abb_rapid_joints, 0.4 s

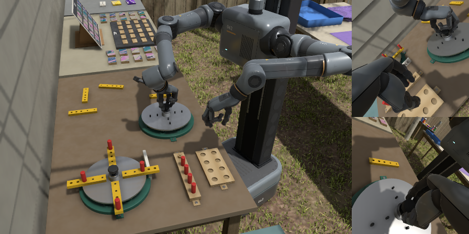R joints 89 22 -80 65 118 -111 -134, 529 -15 89, 1 -2 -100, -95 -32 0, 27, tips 16 24 124, 25 69 125, 6 68 125, -13 40 63. L joints 11 101 -10 130 94 -47 8, 502 280 164, 0 0 -100, -82 57 0, 33, tips 17 -22 124, 26 -72 125, 6 -71 125, -13 -40 66. Torso joints 568. Base. Camera 1182 962 871, -48 -66 -58, -81 59 0
T_ROB_R: MoveAbsJ [88.8,21.6,-80.3,65.3,117.8,-111.4,-134.4], vmax, fine, tool0;
T_ROB_R: g_MoveTo 27.3;
T_ROB_R: Set_thumb [15.7,24.5,123.6];
T_ROB_R: Set_index [25.5,68.6,124.7];
T_ROB_R: Set_middle [5.6,67.9,124.7];
T_ROB_R: Set_ring [-13.2,40.5,62.9];
T_ROB_L: MoveAbsJ [11.1,101.3,-10.1,130.2,94.2,-46.6,8.1], vmax, fine, tool0;
T_ROB_L: g_MoveTo 33.3;
T_ROB_L: Set_thumb [17.3,-21.7,123.9];
T_ROB_L: Set_index [25.8,-71.9,125.3];
T_ROB_L: Set_middle [5.6,-71.1,124.6];
T_ROB_L: Set_ring [-13.1,-40.4,66.5];
Set_torso [568.0];
Set_base [0.0,0.0,0.0];

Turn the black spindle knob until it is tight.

T_ROB_R: MoveAbsJ [85.4,35.3,-78.2,75.3,128.5,-89.2,-96.3], vmax, fine, tool0;
T_ROB_R: g_MoveTo 12.4;
T_ROB_R: Set_thumb [19.7,52.5,114.6];
T_ROB_R: Set_index [24.5,54.5,120.6];
T_ROB_R: Set_middle [5.6,54.8,119.6];
T_ROB_R: Set_ring [-13.2,40.5,58.8];
T_ROB_L: MoveAbsJ [11.0,101.5,-9.9,130.2,94.4,-46.5,8.0], vmax, fine, tool0;
T_ROB_L: g_MoveTo 33.1;
T_ROB_L: Set_thumb [17.3,-21.8,123.9];
T_ROB_L: Set_index [25.4,-72.0,125.2];
T_ROB_L: Set_middle [5.6,-71.2,125.0];
T_ROB_L: Set_ring [-13.2,-40.4,66.2];
